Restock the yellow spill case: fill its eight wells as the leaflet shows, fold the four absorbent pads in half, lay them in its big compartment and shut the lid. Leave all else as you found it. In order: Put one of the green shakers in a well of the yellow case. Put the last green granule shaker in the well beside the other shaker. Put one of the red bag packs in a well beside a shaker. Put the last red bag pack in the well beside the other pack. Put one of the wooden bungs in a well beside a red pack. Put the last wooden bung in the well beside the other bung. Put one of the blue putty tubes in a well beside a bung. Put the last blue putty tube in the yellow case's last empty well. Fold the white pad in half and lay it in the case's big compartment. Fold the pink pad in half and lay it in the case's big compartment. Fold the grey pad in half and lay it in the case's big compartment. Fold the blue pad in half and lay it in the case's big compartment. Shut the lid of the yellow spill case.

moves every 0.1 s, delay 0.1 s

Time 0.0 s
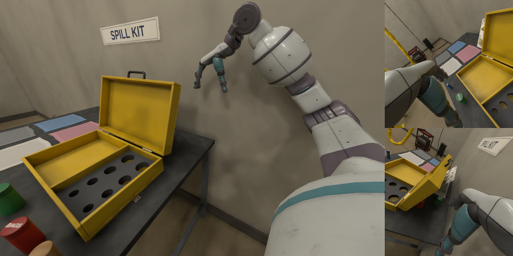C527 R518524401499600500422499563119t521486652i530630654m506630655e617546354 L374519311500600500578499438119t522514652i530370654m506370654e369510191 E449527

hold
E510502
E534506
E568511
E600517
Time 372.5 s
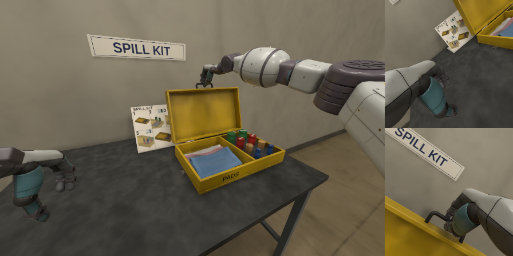C522 R519511480473580554465439571005t521546653i530572654m505572654e599507337 L416570308500600499524499403062t521483653i530401654m506401654e343527197 E475522

R512494477505500502500
R513494474505500503500
R514495471505500503500
R515496469505500503500e538513481
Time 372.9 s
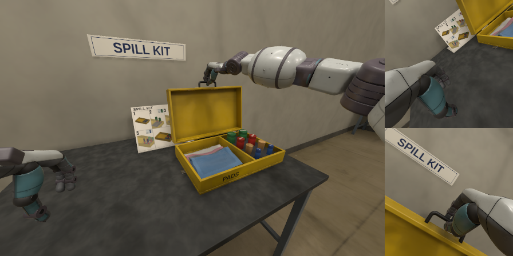C522 R523508471471574560467433566005t522546653i530572654m505572654e612506331 L416570308500600500524499403062t521483653i530401654m506401654e343527197 E475522

R516497468506500503500e538520482
R517499467506499504500
R517501466506499503500 L500500500
R517502466505500503500
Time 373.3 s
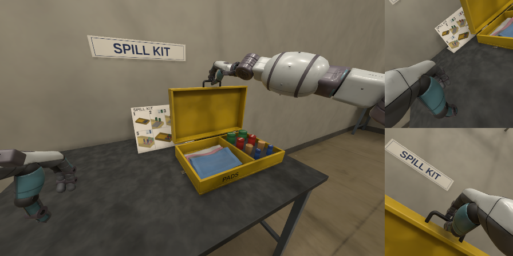C522 R530506457467566567471425560004t522547652i530572654m505572654e628514323 L416571308500600500524499403062t521483653i530401654m506401654e343527197 E475522

R517504467503500502500
R517505468502500502500
R517507468502499501500
R517509468502499501500
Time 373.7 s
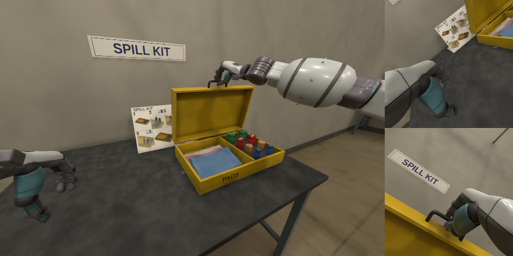C522 R536507444465561571473421555003t522549652i530572654m505572654e641522314 L416571308500600500524500403062t521483653i530401654m506401654e343527198 E475522

R517509468502500501500t501513496m501493497
R517509467502500501500
R517511467502500501500
R516512468502500501500
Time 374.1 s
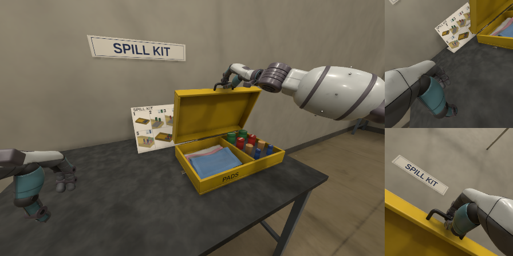C522 R543511430464558573474419552000t522551651i530569654m506568653e651531304 L416571308500600500524499403062t521483653i530401654m506401654e343527197 E475522

R516514470502500502500t500511496i500490496
R516516471502499502500
R515518471502499501500
R515518471502500501500
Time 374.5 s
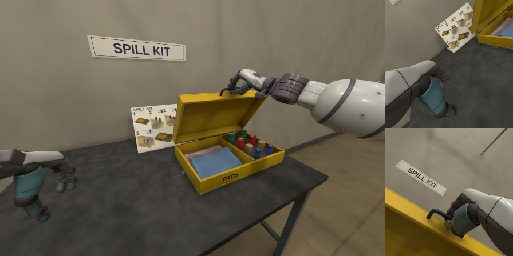C522 R549517417463554575476416549000t522552651i530568653m506567652e659540293 L416571308500600500524499403062t521483653i530401654m506401654e343527197 E475522

R514519473502500501500
R513519475502500501500
R512518478502500501500m500499500e512515474
R510516482e509513477
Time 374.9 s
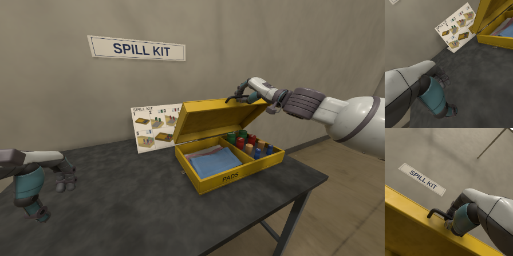C522 R555524406462551577478414546000t522552651i530567653m506566652e665549282 L416571308500600500524499403062t521483653i530401654m506401654e343527197 E475522

R506510489501500500500
Rt501512496
hold
hold
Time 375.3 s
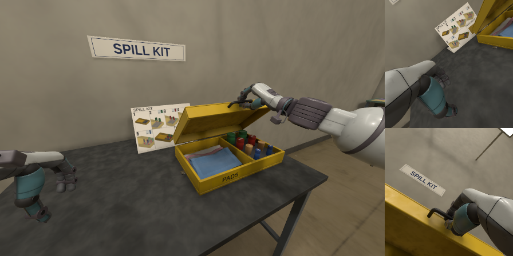C522 R557529402462550578478413544000t522553651i530567653m506565652e668554276 L416572308500600499524499403062t521483653i530401654m506401654e343527197 E475522

R504502495m500499500
R506506490
R509510484i499492497
R510513481
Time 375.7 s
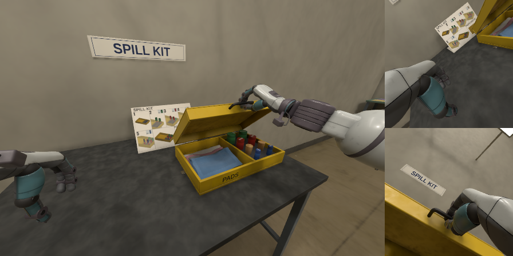C522 R558531400462550578478413545000t522553651i530567653m506565652e669555273 L416572308500600499524499403062t521483653i530401654m506401654e343527197 E475522

R511517478501500501500e507517473
R512520477t501513495i500491497e506519471
R513524476501499501500e505522468
R512526477e504524468
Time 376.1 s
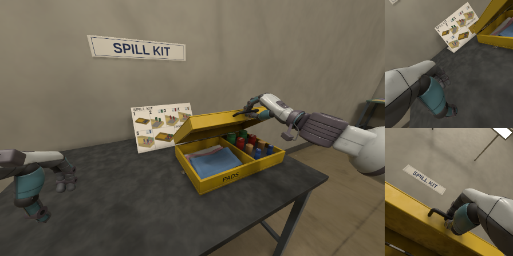C522 R562539392462549578479413544000t522552652i530567653m506565652e671561263 L416571308500600499524499403062t521483653i530401654m506401654e343527197 E475522

R512528477501500500500e502525468
R511529478501500500500e500527468
R511530480e498529468
R510531481501499501500e496531468
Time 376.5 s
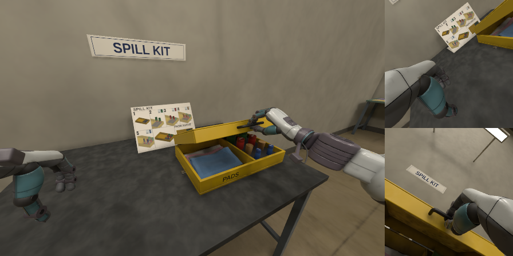C522 R566551383462547579479412542000t523552652i530567653m506565652e672572251 L416571308500600499524499403062t521483653i530401654m506401654e343527197 E475522

R509531483e495529470
R508531485e493529472
R507529487501500500500e491528475
R506528488m500498499
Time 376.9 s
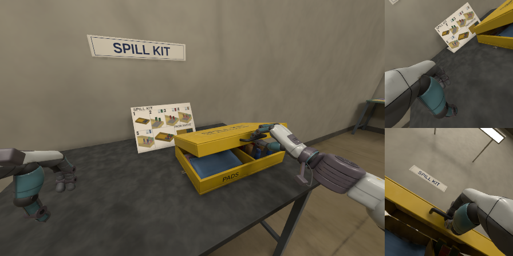C522 R569565378461546580480411541000t523553652i530567653m506565652e669586240 L416571308500600499524499403062t521483653i530401654m506401654e343527197 E475522

R505526490
R505524491500499501500
R504521493m500499500
R504519494
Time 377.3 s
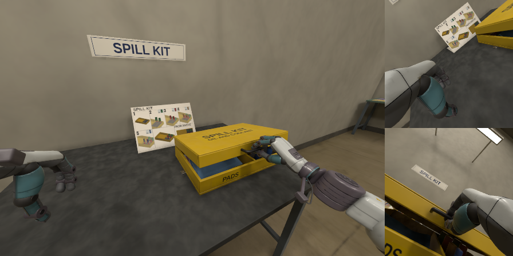C522 R570576375461545580480411540000t522553652i530567653m506564652e664597232 L416571308500600499524499403062t521483653i530401654m506401654e343527197 E475522

R503516495500500500500
R503515495t501514495i499491497
R502512496
R502509497
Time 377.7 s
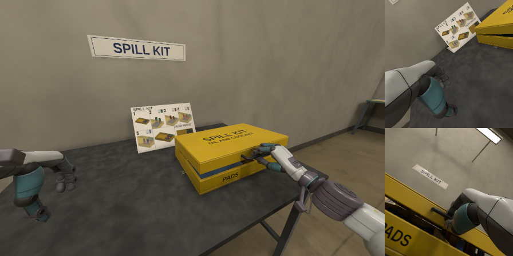C522 R571583373461545580480411540000t522553652i530567654m506564652e661604227 L416571308500600499524499403062t521483653i530401654m506401654e343527197 E475522

R502507497501500500500
R502506497i499490496m500498499
R502504498
hold
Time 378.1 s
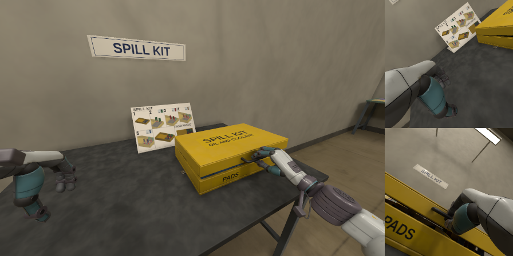C522 R571586373461544581480410539000t522553652i529567654m506564652e658609225 L416571308500600499524499403062t521483653i530401654m506401654e343527197 E475522

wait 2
R501499498
R501501498
R501503498
R501504498
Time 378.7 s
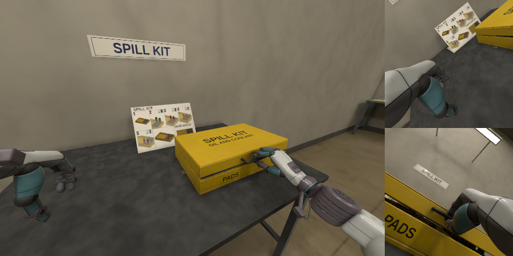C522 R571587373461544581480410539000t522553652i529567654m506564652e657609224 L416571308500600499524499403062t521483653i530401654m506401654e343527197 E475522

R501503498
R501503498t501514494
R501503498m500499500
R501503498
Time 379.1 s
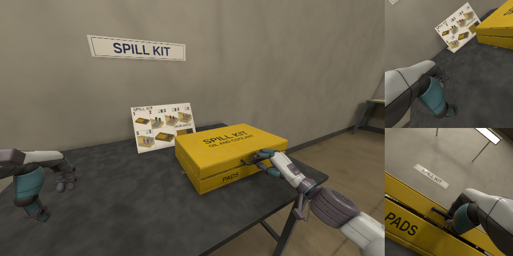C522 R571589373461544581481410539000t522553652i529567654m506564652e656611224 L416571308500600499524499403062t521483653i530401654m506401654e343527197 E475522

R502503498
R502503498t502513495m500498499
R501502499
R501502499
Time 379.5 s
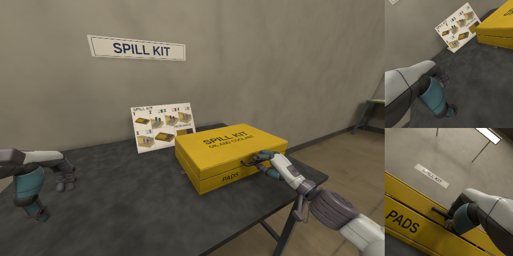C522 R571590373460544581481410539000t522554651i529567654m506564653e656612223 L416571308500600499524499403062t521483653i530401654m506401654e343527197 E475522

R501502498
R501502498
R501503499
R501503499
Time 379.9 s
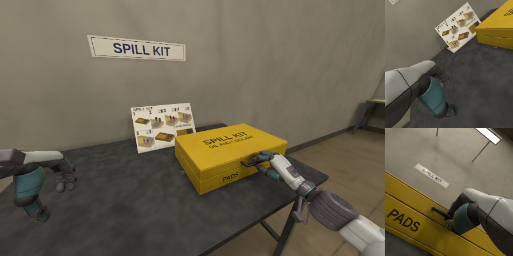C522 R571591373461544581481410539000t522554651i529568654m506564652e655613223 L416571308500600499524499403062t521483653i530401654m506401654e343527197 E475522

R501504499
R501504499
R501505499
R501505499i500488496m500498499
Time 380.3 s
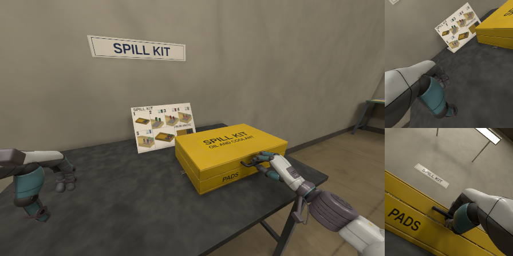C522 R571592373461544581481410539000t522555651i529569654m506565653e655613222 L416571308500600500524500403062t521483653i530401654m506401654e343527198 E475522

R500500500
hold
hold
hold
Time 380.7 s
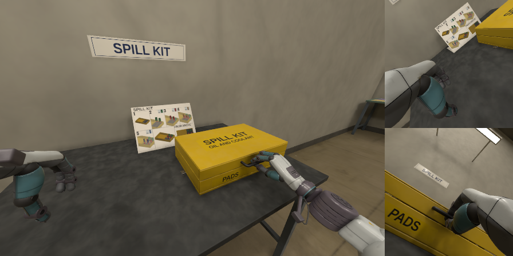C522 R571591373460544581481410540000t522555651i529569654m506564653e655613223 L416571308500600499524499403062t521483653i530401654m506401654e343527197 E475522

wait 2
R501500498t501508497i500492497m500499499
R501499498t500502500i500498500m500499500
R501498498t500499500i500501500m500501500
R501498497
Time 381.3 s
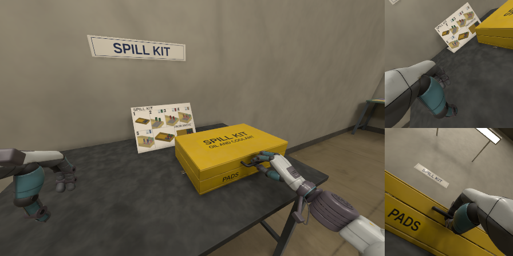C522 R571591372461544581481410540000t521555651i529569655m506565653e655612222 L416571308500600499524499403062t521483653i530401654m506401654e343527197 E475522

R501498497500500500500t500499499i500500499
R501498497i500501500m500501500
R501497497t500497500i500503500m500503500
Rt500489501i500508500m500510500
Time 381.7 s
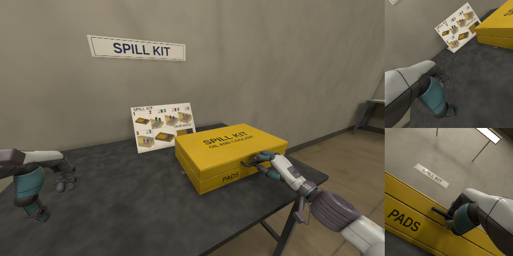C522 R572591372460544580481410540000t521553651i529571655m506567654e656612222 L416571308500600499524499403062t521483653i530401654m506401654e343527197 E475522

Rt500482501i500512499m500513499
R501500499t500483502i500509500m501515500
Rt500491501i500503500m500508500
Rm500502501
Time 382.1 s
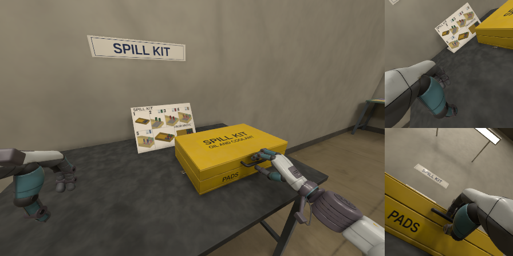C522 R572590371460544581481410540024t521537652i530582654m506580653e656611221 L416571308500600500524500403062t521483653i530401654m506401654e343527198 E475522

R500500500m500498501
R502498496
R504496492
R505494489m500499500
